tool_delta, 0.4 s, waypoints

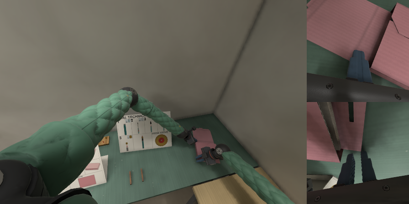R 328 890 404, -52 84 13, 11 22 -97, 13. L 356 893 565, 71 69 12, 16 0 -99, 0. Base. Camera 910, 0 64 77, 100 0 0

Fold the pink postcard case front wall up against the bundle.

R500500497511500493501 L489501510499499500501 B500500500
